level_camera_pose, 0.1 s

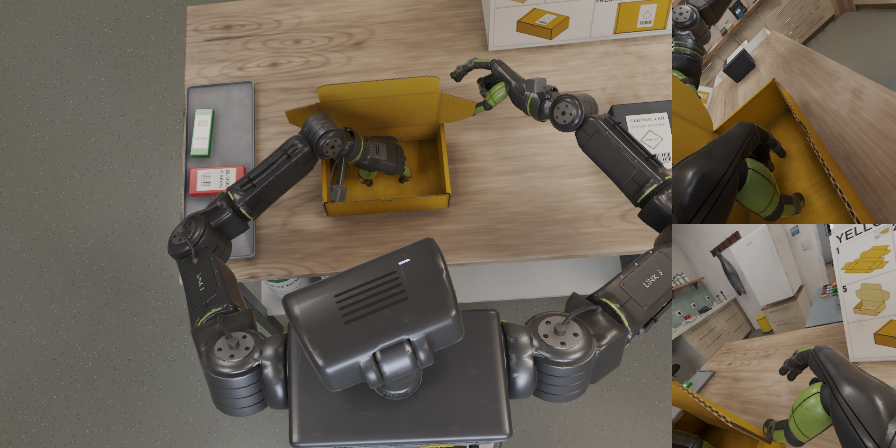R 121 1198 665, -86 50 -4, -5 0 100, 61, tips 15 10 124, 23 85 125, 6 85 125, -10 40 66, -22 39 59. L -28 1301 534, 0 100 1, -100 0 -4, 34, tips 16 -12 124, 15 -78 125, 6 -43 74, -10 -40 66, -21 -39 59. Base. Camera 2179, -9 94 32, 100 10 0
R530799416414550496495500600061t500500500i500500500m500500500r500500500l500500500 L493825383500600501400500496034t500500500i500500500m500500500r500500500l500500500 B500500500

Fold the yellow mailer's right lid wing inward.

R529799411414550495495501600062t500498500l501501500 L492829383498600501400498496034t499499500i500495501
